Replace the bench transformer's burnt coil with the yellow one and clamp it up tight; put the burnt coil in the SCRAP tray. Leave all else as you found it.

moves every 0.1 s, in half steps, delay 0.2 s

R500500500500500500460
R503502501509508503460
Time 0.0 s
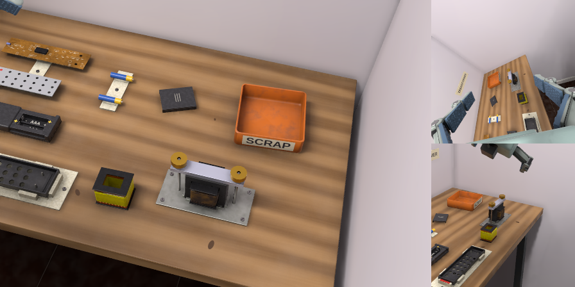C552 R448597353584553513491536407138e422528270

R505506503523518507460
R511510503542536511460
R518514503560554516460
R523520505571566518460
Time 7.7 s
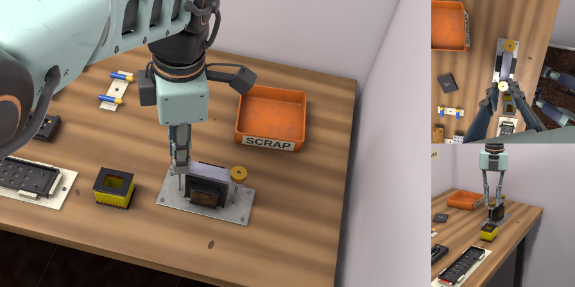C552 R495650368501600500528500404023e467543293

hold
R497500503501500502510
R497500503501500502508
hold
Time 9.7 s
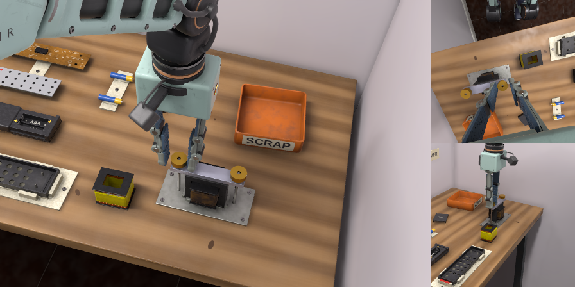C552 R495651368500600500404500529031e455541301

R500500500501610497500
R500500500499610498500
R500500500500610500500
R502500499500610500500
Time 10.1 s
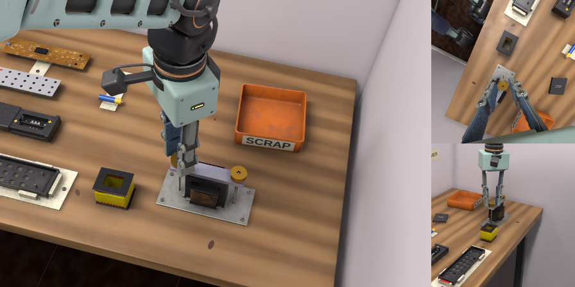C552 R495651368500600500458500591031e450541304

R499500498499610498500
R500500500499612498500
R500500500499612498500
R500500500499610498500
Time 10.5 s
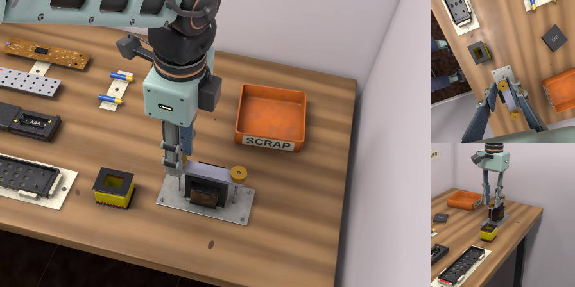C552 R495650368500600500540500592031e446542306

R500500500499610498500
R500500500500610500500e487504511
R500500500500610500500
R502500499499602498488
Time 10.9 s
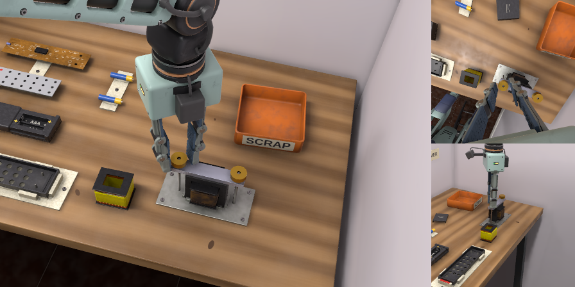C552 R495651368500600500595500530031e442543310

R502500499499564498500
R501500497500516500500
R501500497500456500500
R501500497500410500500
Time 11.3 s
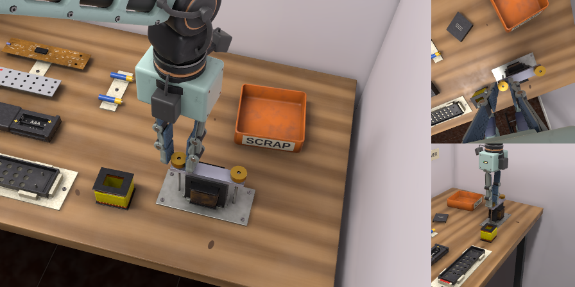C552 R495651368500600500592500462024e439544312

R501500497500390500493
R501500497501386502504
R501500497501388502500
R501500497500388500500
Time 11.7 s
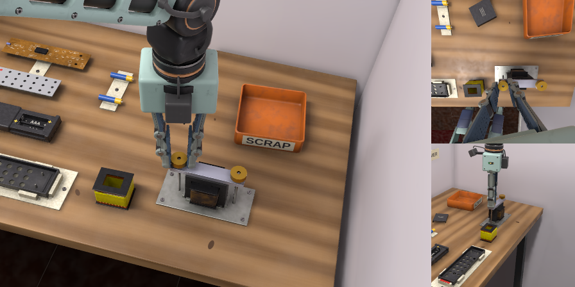C552 R495651368500600500599500516023e441543310

R501500497498388501500
R501500497498388501500
R501500497499390503500
R502500499499388503500
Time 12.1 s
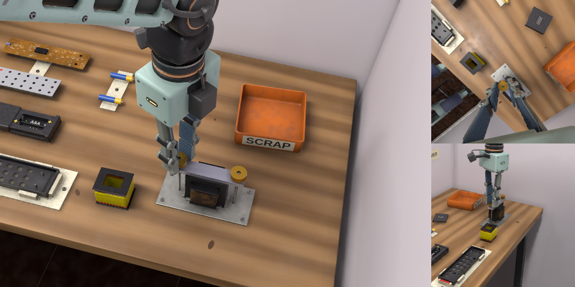C552 R495650368500600500544500590023e447541306

R502500499501388502500
R502500499501388502500
R502500499500390500500
R502500499500390500500
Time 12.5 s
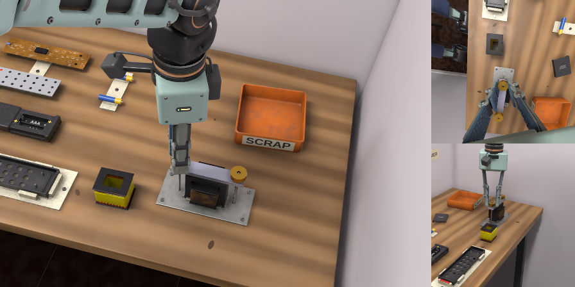C552 R495650368500600500462500592023e451541303

R502500499501388502500
R500500500501388502500
R500500500501390502500
R500500500501390502500
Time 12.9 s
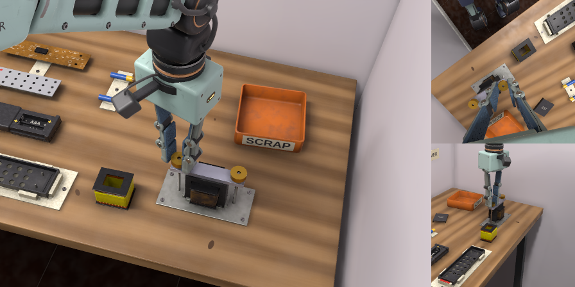C552 R495650368500600500405500533023e455541300

R500500500501390502500
R500500500501390502500
R500500500501388502500
R500500500501388502500
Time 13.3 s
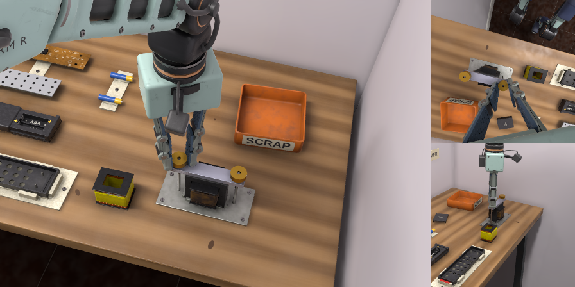C552 R495650368500600500408500461023e458542298

R498500501501388502500
R498500501500390500500
R498500501500388500500
R498500501501396502500
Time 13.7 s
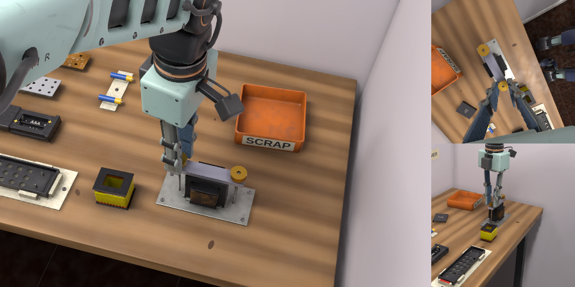C552 R495650368500600500479500402023e464543295

R498500501501438502500
R498500501501478502500
hold
hold
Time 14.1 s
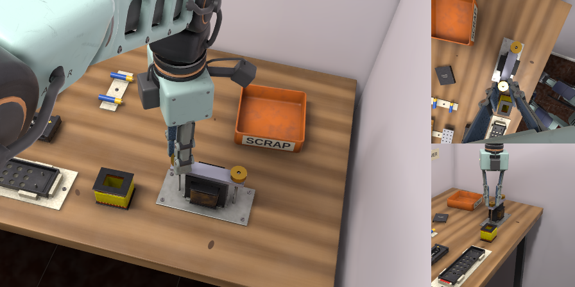C552 R495650368500600500536500407023e467544294

R498500501500502500510
R498500501500502500508
hold
hold
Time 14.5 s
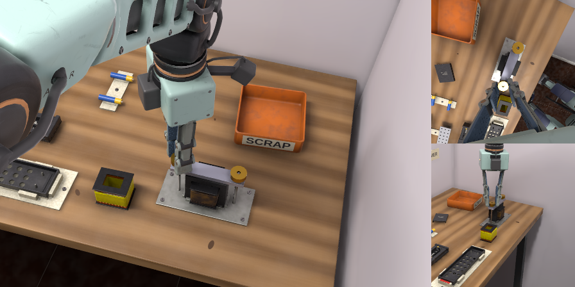C552 R495650368500600500538499408027e467544294

R502500499500508500500
R502500499500548500500
R500500500500590500500
R498500501500608500500
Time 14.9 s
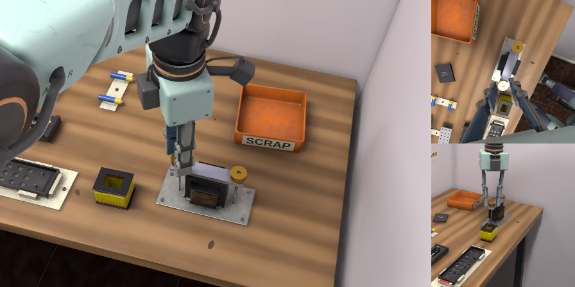C552 R495650368500600500531500405031e466543294

R500500500499610498500
R502500499499612498500
R500500500500610500500
R500500500500610500500
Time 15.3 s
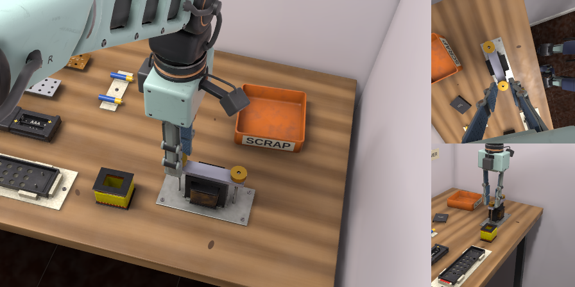C552 R495650368500600500462500408031e462542296

R500500500499610498500
R500500500497612499500
R500500500498612501500
R500500500500610500500
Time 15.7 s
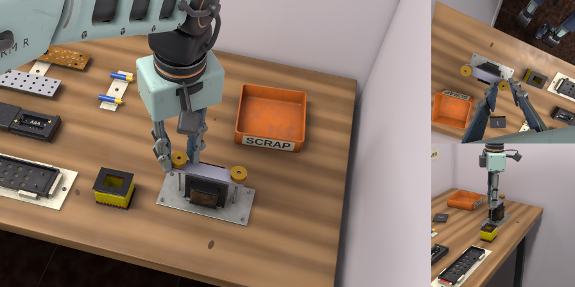C552 R495650368500600500403500477031e457541300

R499500498499610498500
R499500498499610498500
R500500500499610498500e488500508
R502500499499612498500
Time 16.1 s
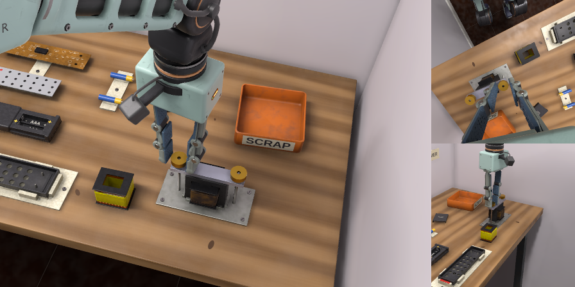C552 R495650368500600500412500548031e453541302

R502500499499612498500
R498500501500610500500
R500500500500612500500
R502500499499610498500
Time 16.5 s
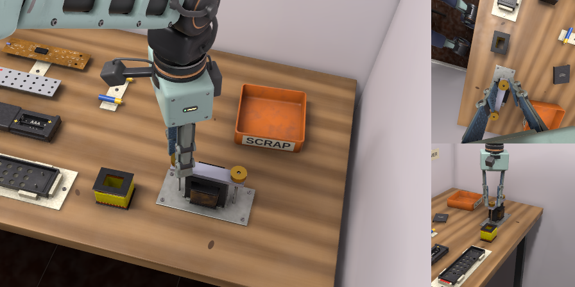C552 R495650368500600500478500598031e450541304

R500500500499610498500
R500500500499612498500
R500500500499612498500
R500500500499610498500
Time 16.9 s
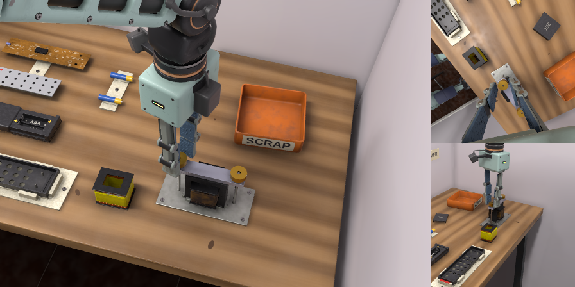C552 R495650368500600500567500574031e445542308

R500500500501610497500
R500500500501610497500
R500500500500604500487
R500500500500564500500
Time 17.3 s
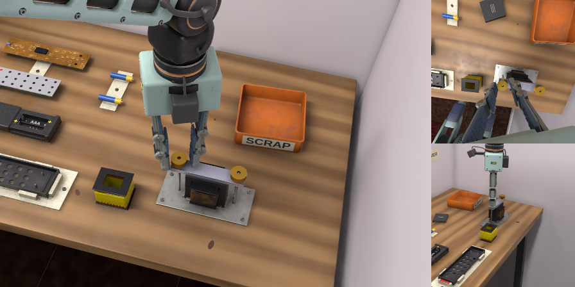C552 R495650368500600500600500510031e441543310

R500500500500522500500
hold
hold
hold
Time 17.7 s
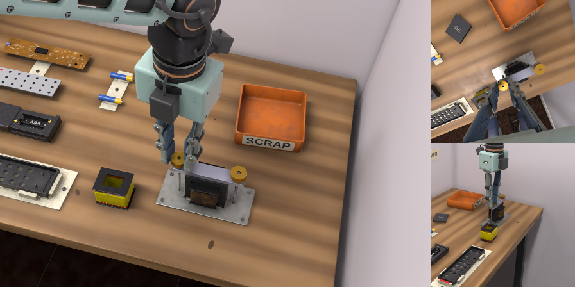C552 R495650368500600500592500461023e438544312

R502500499500492500494
R502500499500452500500
R502500499500410500500
R502500499500392500500
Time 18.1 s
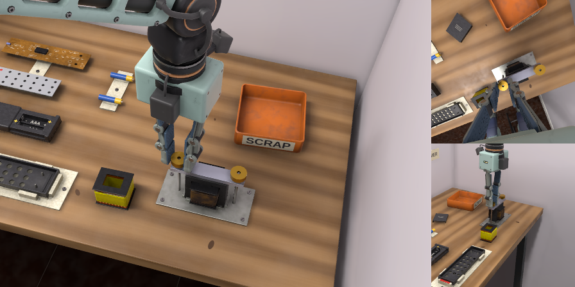C552 R495650368500600500595500467023e438544312

R502500499501390502500
R502500499501388502500
R502500499500388500500
R502500499500390500500
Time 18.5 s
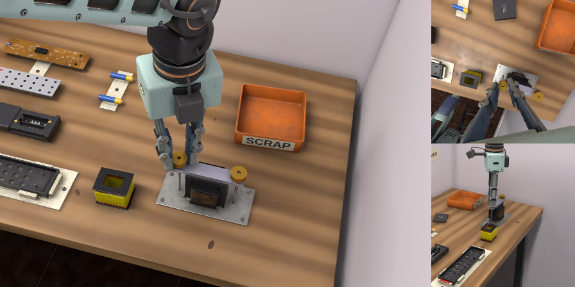C552 R495650368500600500583500555023e444542308

R502500499501390502500
R500500500499388503500
R500500500500388500500
R499500498500388500500
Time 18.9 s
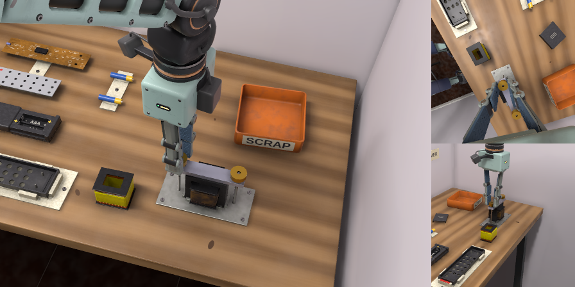C552 R495650368500600500525500597023e447542306

R499500498501390502500
R499500498499390503500
R499500498499388503500
R499500498500388500500
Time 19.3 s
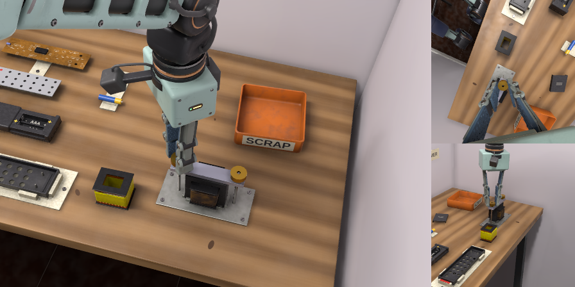C552 R495650368500600500444500583023e451541303

R499500498500390500500
R500500500501390502500
R500500500501390502500
R500500500501388502500
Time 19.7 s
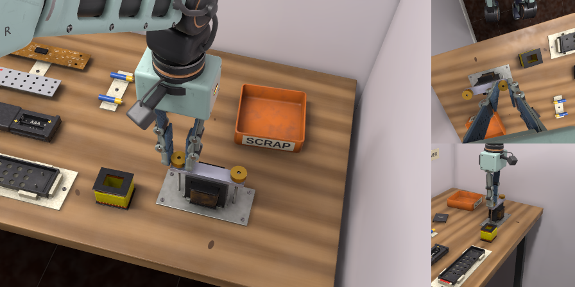C552 R495650368500600500400500502022e456541300

R500500500501388502500
R500500500501390502500
R500500500500390500500
R500500500500390500500
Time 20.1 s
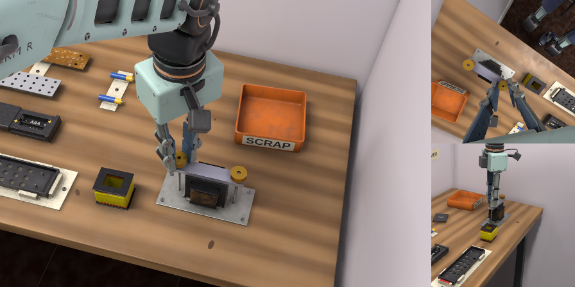C552 R495650368500600501425500434022e459542298

R500500500501390502500
R498500501501388502500
R498500501500398500500
R498498501500436500500
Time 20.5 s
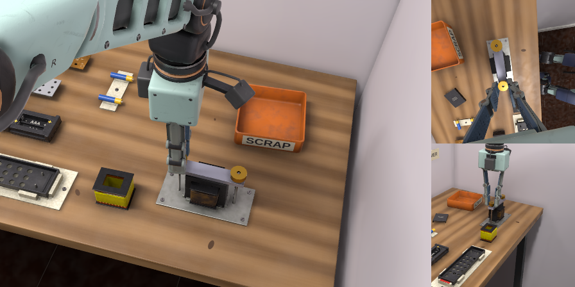C552 R495650368500600500499500400022e464543295

R500498500500478500500
hold
hold
hold
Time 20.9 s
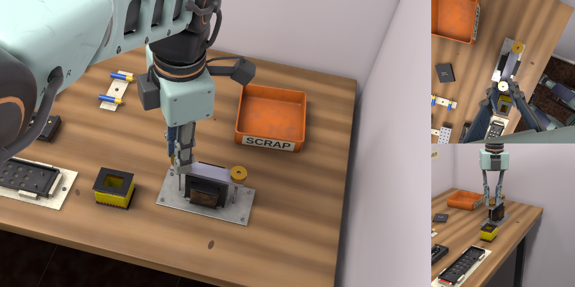C552 R495650368500600500538500407022e467543293

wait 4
R498498501500500500510
R498498501500500500508
hold
hold
R502500499500526500500
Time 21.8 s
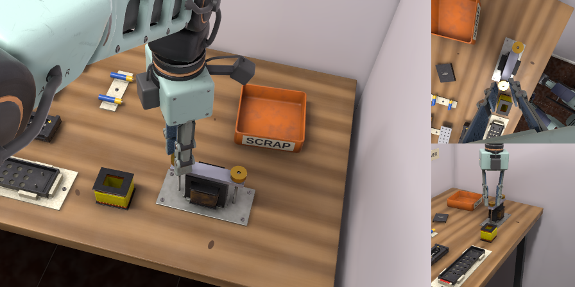C552 R495650368500600500538500407031e467543293

R502500499500570500500
R500500500500600500500
R500500500500608500500
R500500500500612500500
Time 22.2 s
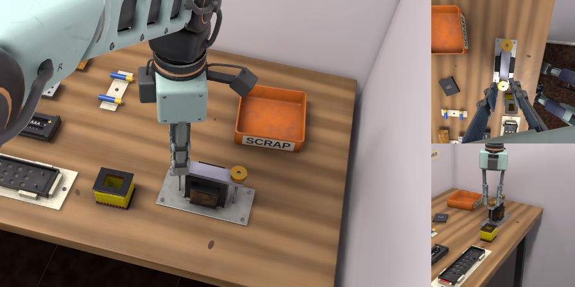C552 R495650368500600500504500400030e465543294

R500500500499612498500
R500500500497610499500
R500500500498610501500
R500500500500612500500
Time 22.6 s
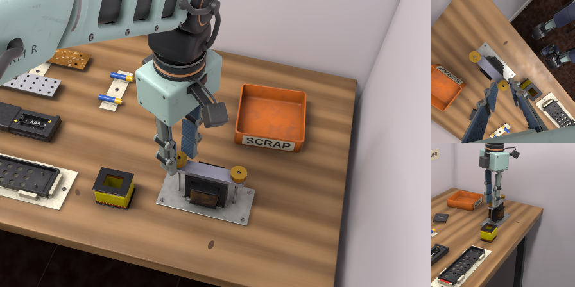C552 R495650368500600500428500431030e460542297

R499500498499612498500
R499500498499610498500e486500509
R502500499499612498500
R502500499500612500500
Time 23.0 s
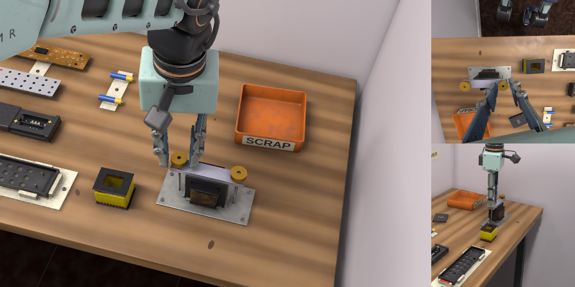C552 R495650368500600500402500518030e455541300

R500500500500608500500
R500500500499610498500
R500500500499610498500
R500500500500612500500
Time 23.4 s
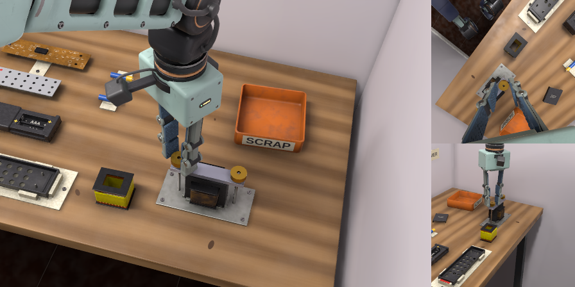C552 R495650368500600500440500580030e452541302

R500500500500612500500
R500500500499610498500
R500500500499610498500
R500502500499610498500
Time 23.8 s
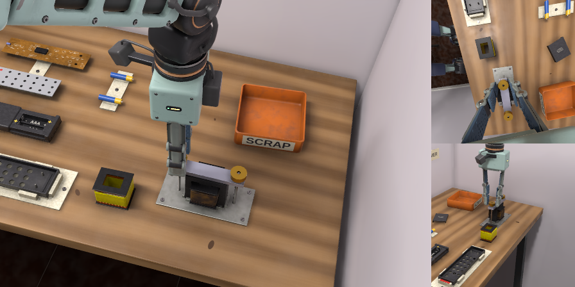C552 R495650368500600500531500595030e447542306

R500502500499610498500
R500500500500610500500
R500498500500612500500
R500500500499610498500
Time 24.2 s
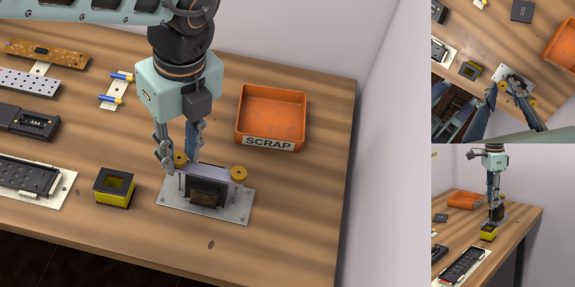C552 R495650368500600500587500550030e444542308

R500500500499610498500
R500500500499586498488
R502500499500540500500
R500500500500508500500
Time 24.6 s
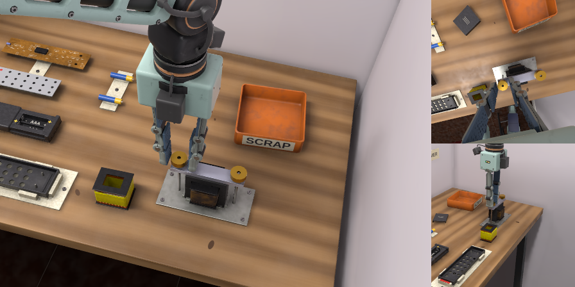C552 R495650368500600500595500470031e439544311

hold
hold
R502500499499500498495
R502500499500474500500
R502500499500430500500
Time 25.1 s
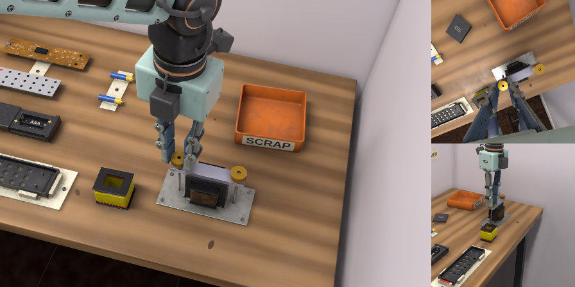C552 R495650368499600500592500461022e438544312

R502500499500400500500
R502500499500388500500
R502500499501388502500
R502500499501388502500
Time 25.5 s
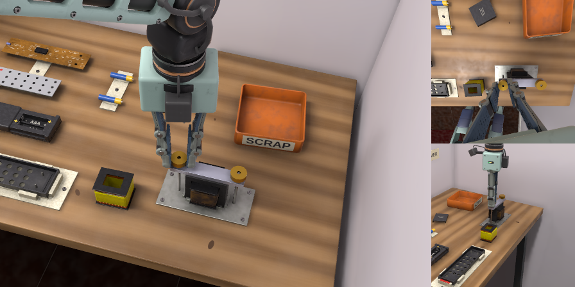C552 R495650368500600500596500526022e441543309

R502500499501388502500
R502500499501390502500
R502500499499390503500
R500500500498388501500
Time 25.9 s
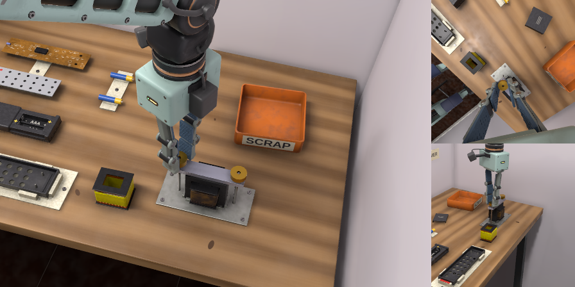C552 R495650368500600500554500584022e445542307

R499500498500388500500
R499500498501388502500
R499500498501388502500
R499500498499388503500
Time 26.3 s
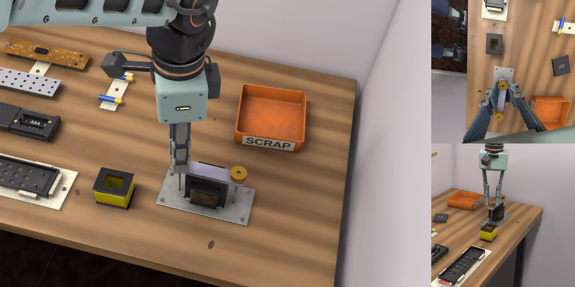C552 R495650368501600500472500596022e449541304

R499500498499388503500
R499500498501390502500
R499500498501390502500
R499500498501390502500
